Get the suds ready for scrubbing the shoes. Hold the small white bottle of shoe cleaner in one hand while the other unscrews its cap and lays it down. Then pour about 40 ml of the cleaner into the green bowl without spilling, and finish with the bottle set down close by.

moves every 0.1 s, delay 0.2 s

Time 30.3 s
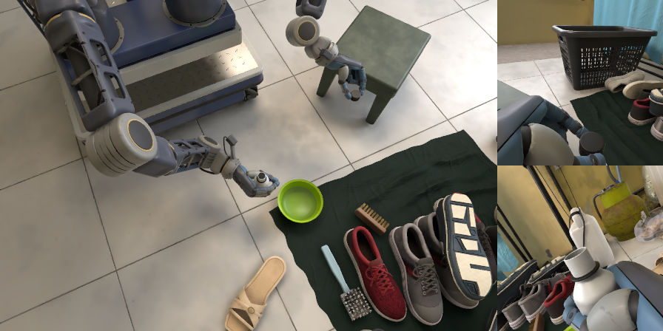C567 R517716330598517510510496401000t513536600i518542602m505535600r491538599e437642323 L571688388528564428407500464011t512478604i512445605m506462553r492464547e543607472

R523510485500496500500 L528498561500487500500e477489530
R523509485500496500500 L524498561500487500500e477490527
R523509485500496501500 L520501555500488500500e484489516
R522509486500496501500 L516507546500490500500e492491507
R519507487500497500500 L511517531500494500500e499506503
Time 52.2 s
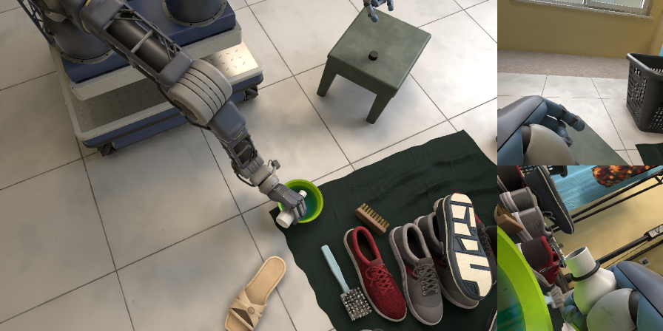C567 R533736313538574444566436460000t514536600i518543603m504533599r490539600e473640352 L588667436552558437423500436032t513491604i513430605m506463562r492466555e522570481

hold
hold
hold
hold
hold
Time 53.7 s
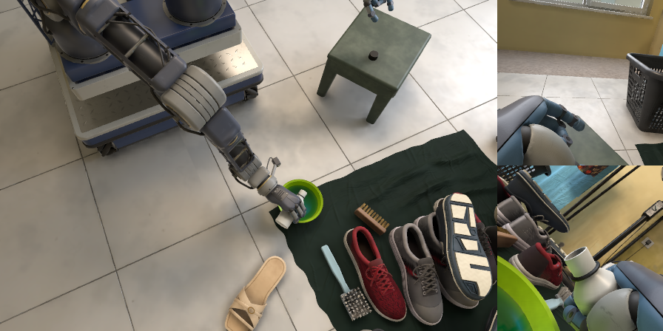C567 R534736314548577459557436447000t514536600i518543603m504533599r490539600e470639348 L588667436552558437423500436032t513491604i513430605m506463562r492466555e522570481

R502493504517499487500
R502492503517499487500
R501490501517500487500
R498489500517501487500
R495489499517502487500
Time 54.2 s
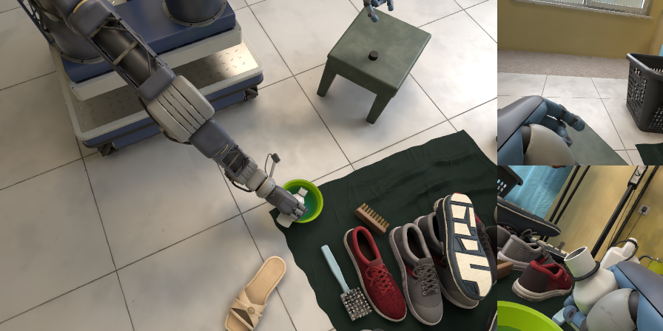C567 R536732316567573483543444429000t514536600i518543603m504533599r490539600e464639341 L588667436552558437423500436032t513491604i513430605m506463562r492466555e522570481

R491491498515503486500
R488492498514505486500
R484494498514507486500
R483494497513508486500
R482495498512508486500
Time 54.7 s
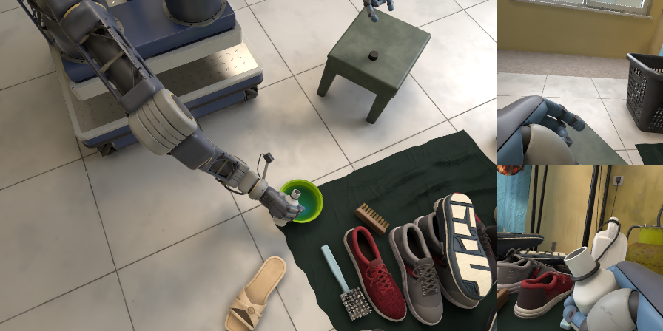C567 R532727316582557497525458413000t514536600i518543603m504533599r490539600e456639334 L588667436552558437423500436032t513491604i513430605m506463562r492466555e522570481

R482495498512508486500
R481496498512509486500
R481498497512509487500
R481500498512509487500
R481502497511509487500
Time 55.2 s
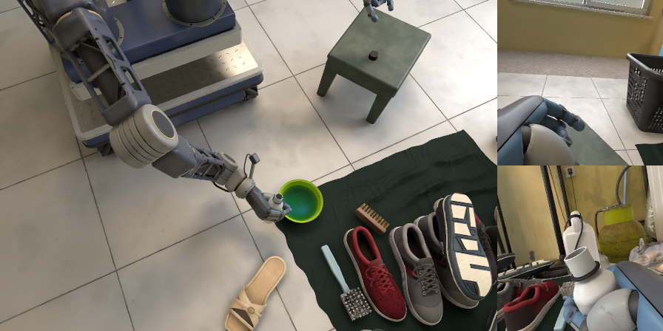C567 R523724315593535493501476403000t514536600i518543603m504533599r490539600e446644329 L588667436552558437423500436032t513491604i513430605m506463562r492466555e522570481

R483508498510509488500
R485515499509507490500
R491523499506504493500
R496528500503502497500e503524515
R499526500e511516516
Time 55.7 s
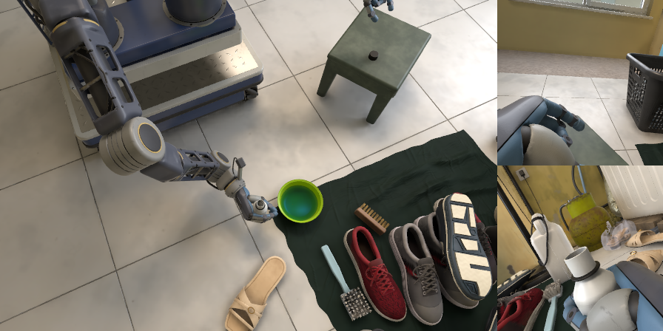C567 R514729313597517484484496401000t514536600i518543603m504533599r490539600e438654328 L588667436552558437423500436032t513491604i513430605m506463562r492466555e522570481

R500519500e510513513
R500510500
hold
hold
hold
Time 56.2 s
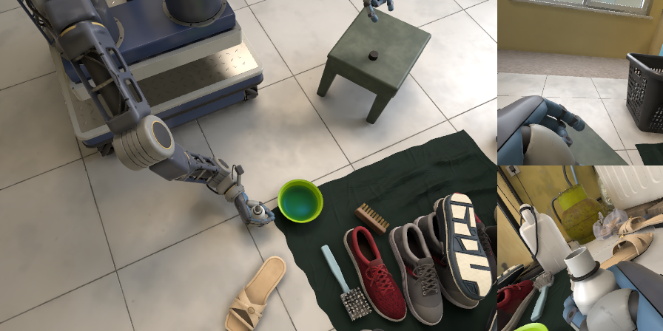C567 R514739313597516483483498401000t514536600i518543603m504533599r490539600e440663335 L588667436552558437423500436032t513491604i513430605m506463562r492466555e522570481

hold
R500500500
R500502500
R500504500
R500505500e505503506
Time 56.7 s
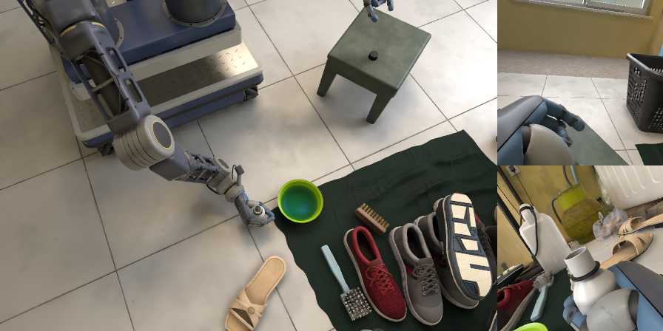C567 R514740313597516483483498401000t514536600i518543603m504533599r490539600e440663335 L588667436552558437423500436032t513491604i513430605m506463562r492466555e522570481

R499499501e500500500
R499498501
hold
hold
hold
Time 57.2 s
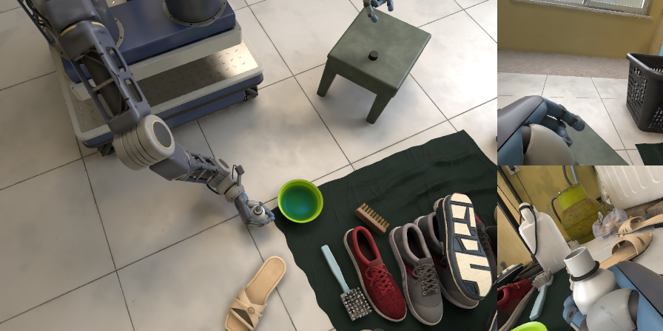C567 R514740313597516483483498402000t514536600i518543603m504533599r490539600e441663335 L588667436552558437423500436032t513491604i513430605m506463562r492466555e522570481

hold
hold
hold
hold
hold
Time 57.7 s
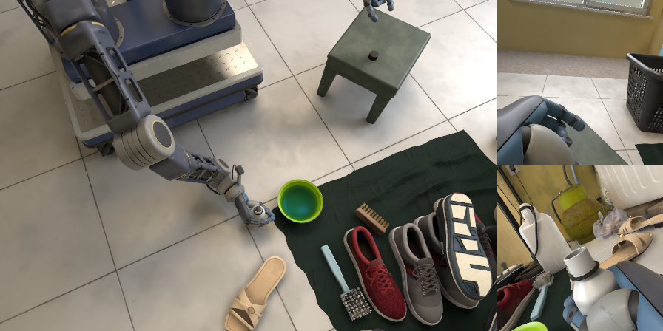C567 R514740313597516483483498401000t514536600i518543603m504533599r490539600e441663335 L588667436552558437423500436032t513491604i513430605m506463562r492466555e522570481

hold
Rt502518492i499489495m500499500r500499499
Rt500502500i500499500m500499500r500499500
Rt500498500i500502500m500502500r500502500
Rt500497500i500504500m500504500r500504500
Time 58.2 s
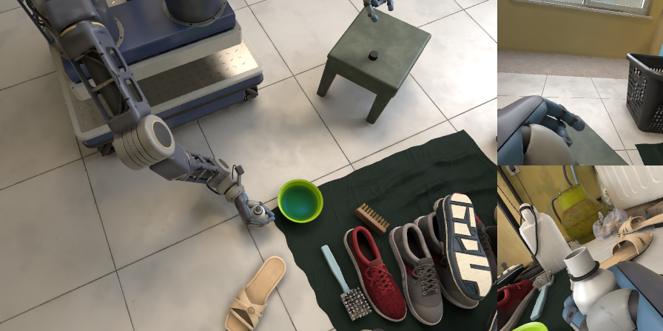C567 R514740313597516483483498401000t514535600i517543603m504533600r490539600e441663335 L588667436552558437423500436032t513491604i513430605m506463562r492466555e522570481

Rt499491501i500509501m501515503r499514501
Rt498475503i500525501m501531505r499532501
Rt498470503i500528501m501526505r500525501
Rt499480502i500517501m499521503r501515500
Rt500496500i500503500m499510501r501505500
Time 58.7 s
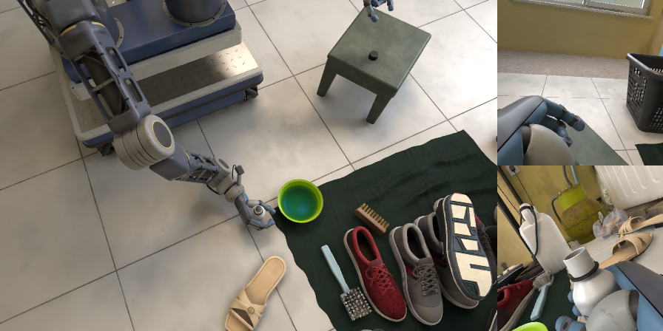C567 R514740313597516483483498401027t513518603i518561605m505554603r489561602e441663335 L588667436552558437423500436032t513491604i513430605m506463562r492466555e522570481

Rt500504500m499506500
R499499500t500493500i500508500m499514500r500512500
R498499500
R494498501
R487496503500500501500i500503500
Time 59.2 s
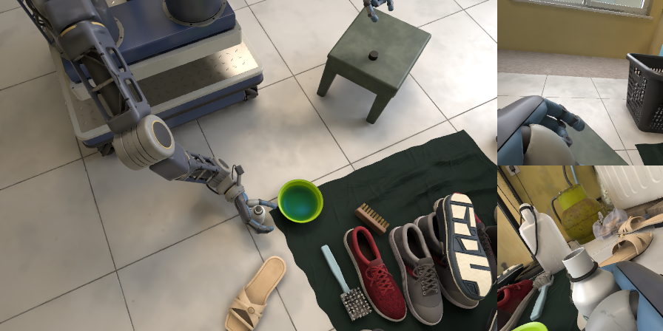C567 R513740313597516483483498401058t513504604i518575605m504574605r490575602e440663335 L588667436552558437423500436032t513491604i513430605m506463562r492466555e522570481

R478494504500500503500
R470493504501500505500
R466488505501500506500
R466481506502500508500
R470472505503500511500
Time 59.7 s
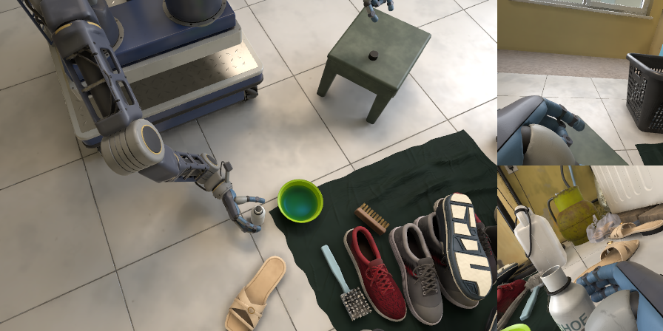C567 R503737315596521483483498401070t513498604i518581605m503580605r490581602e436659330 L588667436552558437423500436032t513491604i513430605m506463562r492466555e522570481

R475462504503501515500
R479457503503501517500
R482456503503500517500
R485462503503500514500
R490472503502500510500
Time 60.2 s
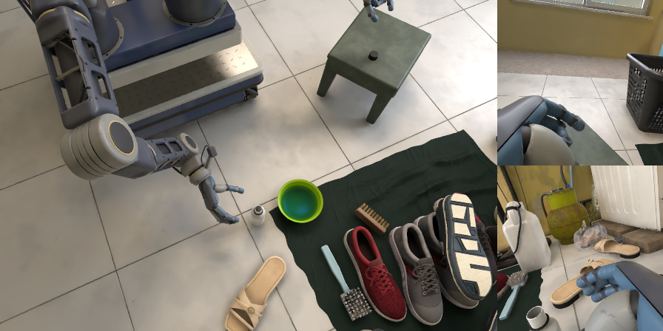C567 R488721318588545484482499402070t513498604i518581605m503580605r490581602e430635319 L588667436552558437423500436032t513491604i513430605m506463562r492466555e522570481

R494483502502500506500
hold
hold
hold
hold
